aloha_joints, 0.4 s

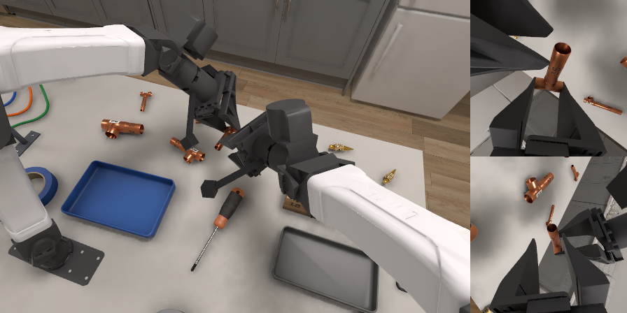R joints 38 -2 129 -2 80 71, 354 18 121, 53 63 -57, 20 56 81, 40. L joints 25 17 95 35 67 35, 417 35 111, 29 -56 -78, 4 82 -57, 38. Camera 58 -100 579, 52 17 -84, 33 -95 0
[0.439, 0.302, 1.666, 0.607, 1.177, 0.604, 0.50, 0.662, -0.029, 2.253, -0.040, 1.401, 1.242, 0.53]

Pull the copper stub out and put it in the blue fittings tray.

[0.439, 0.302, 1.666, 0.607, 1.177, 0.604, 0.37, 0.669, -0.013, 2.245, -0.073, 1.410, 1.253, 0.53]
